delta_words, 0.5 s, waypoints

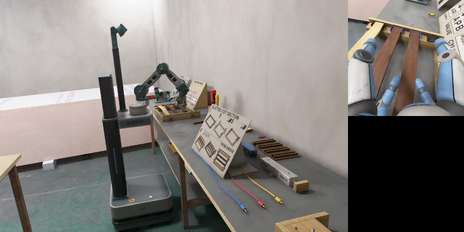R 4 498 2370, -24 65 72, 89 44 -10, 116, tips 0 -93 157, 93 0 158, 0 42 159, -31 0 158. Base. Camera 597, -2 25 97, 100 7 0

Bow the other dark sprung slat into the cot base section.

R down 9 near 3 tipaway 2 close 15t500500500i500500500m500486496r509500497
